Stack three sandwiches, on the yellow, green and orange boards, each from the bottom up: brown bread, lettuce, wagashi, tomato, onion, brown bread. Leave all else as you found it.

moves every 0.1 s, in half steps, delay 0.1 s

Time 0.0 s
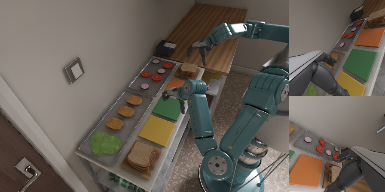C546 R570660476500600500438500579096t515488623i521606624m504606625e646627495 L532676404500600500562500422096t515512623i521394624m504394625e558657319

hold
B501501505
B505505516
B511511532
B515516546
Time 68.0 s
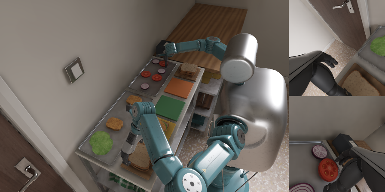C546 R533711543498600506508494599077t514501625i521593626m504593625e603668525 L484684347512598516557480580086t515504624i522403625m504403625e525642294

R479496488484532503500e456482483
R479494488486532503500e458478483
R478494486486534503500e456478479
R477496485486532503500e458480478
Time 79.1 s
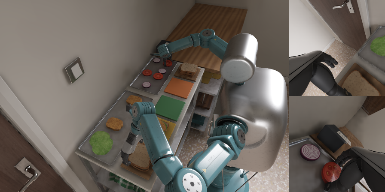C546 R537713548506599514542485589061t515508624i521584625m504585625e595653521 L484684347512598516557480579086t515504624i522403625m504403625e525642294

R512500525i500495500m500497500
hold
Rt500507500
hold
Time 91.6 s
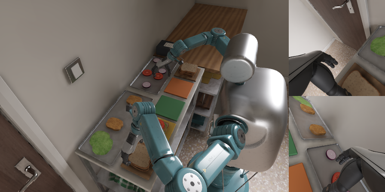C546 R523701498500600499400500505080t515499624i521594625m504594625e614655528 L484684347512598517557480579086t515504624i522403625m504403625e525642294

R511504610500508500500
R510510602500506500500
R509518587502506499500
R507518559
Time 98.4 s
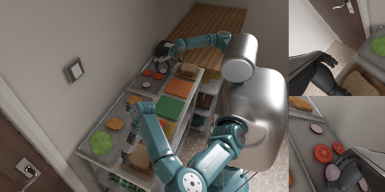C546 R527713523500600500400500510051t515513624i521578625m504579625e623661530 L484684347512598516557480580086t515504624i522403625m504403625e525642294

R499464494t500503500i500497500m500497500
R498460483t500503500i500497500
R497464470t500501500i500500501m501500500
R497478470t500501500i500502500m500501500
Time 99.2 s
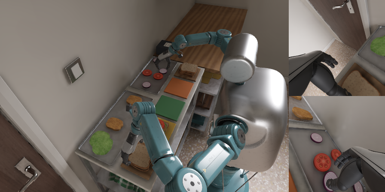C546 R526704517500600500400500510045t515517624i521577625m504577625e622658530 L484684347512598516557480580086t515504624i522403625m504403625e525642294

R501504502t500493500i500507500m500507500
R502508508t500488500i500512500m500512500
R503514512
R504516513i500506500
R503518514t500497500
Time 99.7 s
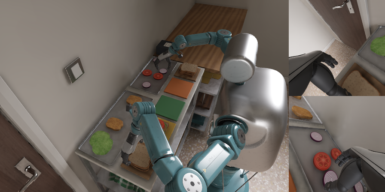C546 R527706519500600500400500510067t515506624i521588625m504588625e623659530 L484684347512598516557480580086t515504624i522403625m504403625e525642294

R503518514
R504520513
R503520512
R501518506
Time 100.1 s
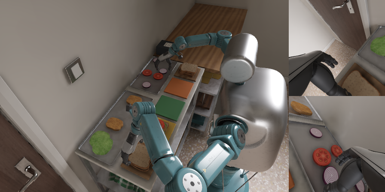C546 R528710522500600500400500510070t515504624i521589625m504589625e624661530 L484684347512598516557480580086t515504624i522403625m504403625e525642294

R499516503
R501514502
R500512500
R500508500
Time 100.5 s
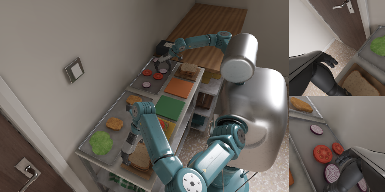C546 R528713523500600500400500510070t515504624i521589625m504589625e624662530 L484684346512598516557480580086t515504624i522403625m504403625e525642294

hold
hold
Rt500502500i500499500m500499500
Rt500507500i500493500m500493500
Rt500513500i500488500m500488500
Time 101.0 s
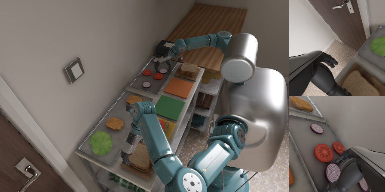C546 R528714522500600500400500510066t515506624i521587625m504587625e624662530 L484684347512598516557480580086t515504624i522403625m504403625e525642294

Rt500504500i500498500m500499500
Ri500499500m500499500
Rt500499500i500499500m500499500
Rt500504500i500495500m500496500
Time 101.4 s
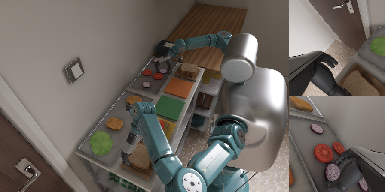C546 R528714522500600500400500510056t515511624i521582625m504582625e624662530 L484684347512598516557480580086t515504624i522403625m504403625e525642294

Rt500501500i500499500m500499500
Ri500496500m500496500
Rt500504500i500498500m500499500
hold
R500494500t500506500i500498500
R500484500m500499500
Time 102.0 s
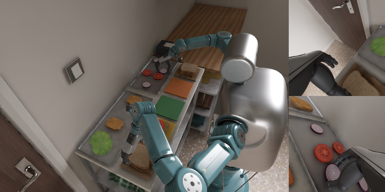C546 R528714522500600500400500510052t515513625i521579626m504580625e624662530 L484684347512598516557480580086t515504624i522403625m504403625e525642294

R501470497m500498500
R500462491t500503500i500497500m500497500
R497462481t500499500i500500499m500498500
R496466469t500499500i500500499
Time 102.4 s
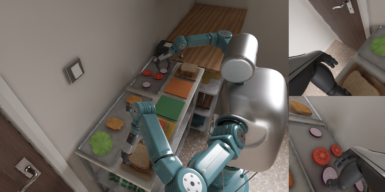C546 R528707521500600500400500510044t515517625i521576625m504577625e624660530 L484684347512598516557480580086t515504624i522403625m504403625e525642294

R496480473i500501500
R498492487
Rt500501500
hold
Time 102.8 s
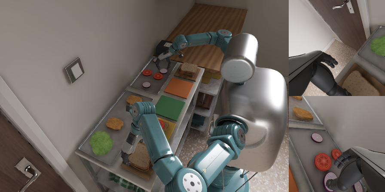C546 R527704517500600500400500510046t515516624i521577625m504577625e623659530 L484684347512598516557480580086t515504624i522403625m504403625e525642294

R501502502t500495500i500505500m500505500
R501508506t500489500i500511500m500511500
R503512510t500488500i500511500m500511500
R504516513
R504518513i500503500
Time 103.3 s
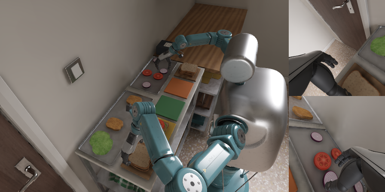C546 R527706519500600500400500510066t515506625i521587625m504587625e623660530 L484684347512598516557480580086t515504624i522403625m504403625e525642294

R503520516
R503520514
R503520512
R503518510
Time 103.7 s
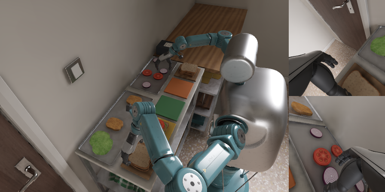C546 R528710522500600500400500510070t515504625i521589626m504589625e624661530 L484684347512598516557480580086t515504624i522403625m504403625e525642294

R503516505
R501516502
R500514500
R500508500
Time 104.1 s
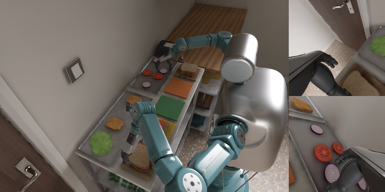C546 R529713523500600500400500510070t515504625i521589626m504589625e625662530 L484684346512598516557480580086t515504624i522403625m504403625e525642294

hold
R500500500
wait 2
Rt500505500i500495500m500495500
Rt500510500i500490500m500489500
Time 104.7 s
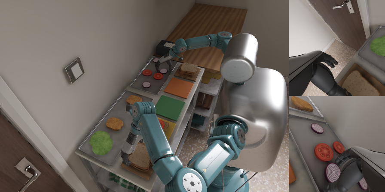C546 R529714523500600500400500510068t515505625i521588626m504588625e625662530 L484684347512598516557480580086t515504624i522403625m504403625e525642294

Rt500512500i500489500m500489500
Rt500503500i500499500m500499500
Rt500503500i500499500m501500500
Rt500504500i500498500m500499500
R500496500
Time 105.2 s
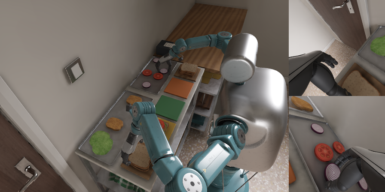C546 R528714523500600500400500510053t515513625i521581626m504581625e625662530 L484684347512598516557480580086t515504624i522403625m504403625e525642294

R500488500
R499476498t500504500i500497500m500498500
R499464494t500504499i500497499m500497499
R499462485t500503499i500497499
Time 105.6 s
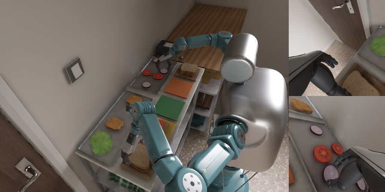C546 R528709522500600500400500510046t515517625i521577625m504578625e625661530 L484684347512598516557480580086t515504624i522403625m504403625e525642294

R497464470t499500500i500499500m500499500
R497478475t500499500
hold
R499500498
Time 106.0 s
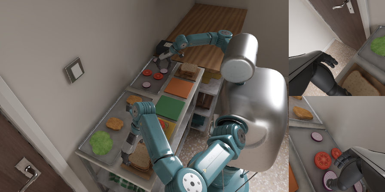C546 R528704518500600500400500510045t515517624i521576625m504577625e624660530 L484684346512598516557480580086t515504624i522403625m504403625e525642294

hold
R500502500t500497500i500503500m500502500
R503506505t500491500i500509500m500508500
R503514510t500489500i500510500m500510500
R503520514t500492500
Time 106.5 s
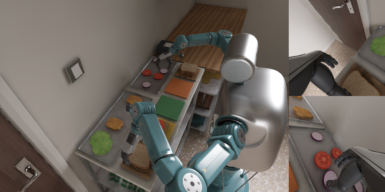C546 R528706519500600500400500510059t515510624i521584626m504584625e624660530 L484684347512598516557480580086t515504624i522403625m504403625e525642294

R503524516
R505526515
R503526512i500501500
R502524508
